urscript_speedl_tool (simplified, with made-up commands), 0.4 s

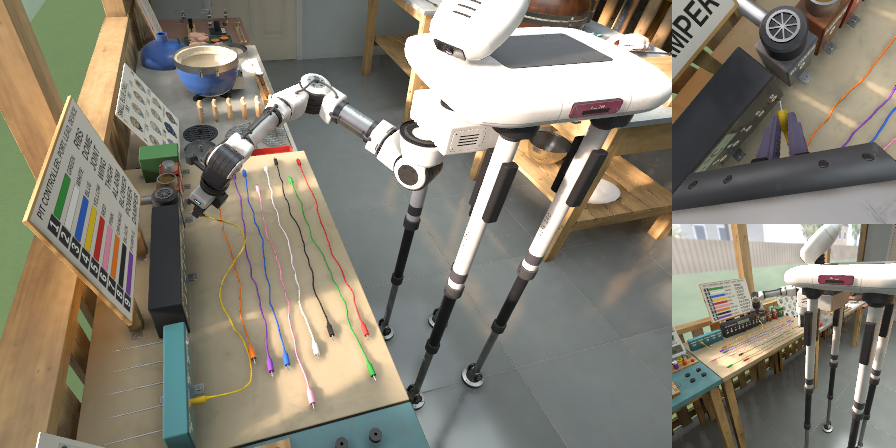R -332 769 883, -47 87 19, 37 0 93, 11. Base. Camera 882, 4 67 74, 100 -5 0

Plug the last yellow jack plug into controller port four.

speedl(in_tool([-0.072, -0.118, -0.035, 0.37, 0.00, -0.61]), a=5)
rq_move(255)
set_base([0.000, 0.000, 0.000])
